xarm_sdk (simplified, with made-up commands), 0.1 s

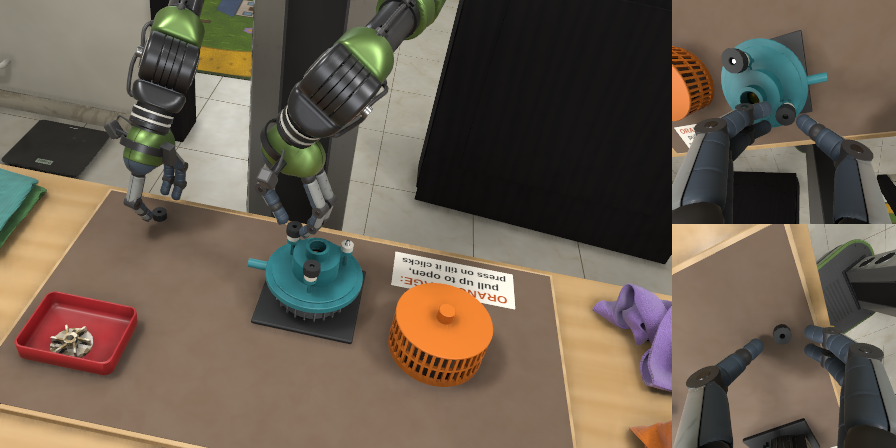R 313 -278 49, -9 6 -99, -84 53 10, 45, tips 0 -31 145, 12 30 147, -12 30 147. L 458 -67 141, 7 11 -99, -56 -82 -13, 27, tips 0 22 145, 12 -22 146, -12 -21 146. Base. Camera 1149 -153 740, -74 16 -65, 10 99 12
right.set_servo_cartesian([313.3, -277.7, 49.2, 174.0, 0.1, -122.1])
right.set_gripper_position(301)
right.move_thumb(0.0, -31.5, 145.5)
right.move_index(11.5, 30.5, 146.7)
right.move_middle(-11.5, 30.1, 146.5)
left.set_servo_cartesian([457.8, -67.1, 140.7, -172.3, 0.1, -34.2])
left.set_gripper_position(180)
left.move_thumb(0.0, 22.4, 145.1)
left.move_index(11.5, -21.5, 146.2)
left.move_middle(-11.5, -21.2, 146.2)
base.move(0.0, 0.0, 0.0)

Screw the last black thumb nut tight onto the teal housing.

right.set_servo_cartesian([313.3, -277.7, 49.3, 174.0, 0.1, -122.1])
right.set_gripper_position(302)
right.move_thumb(0.0, -31.6, 145.5)
right.move_index(11.5, 30.7, 146.7)
left.set_servo_cartesian([458.1, -67.3, 136.5, -173.4, -0.1, -0.2])
left.set_gripper_position(181)
left.move_thumb(0.0, 22.5, 145.0)
left.move_index(11.5, -21.6, 146.2)
left.move_middle(-11.5, -20.5, 146.1)
base.move(-0.1, 0.1, 0.0)
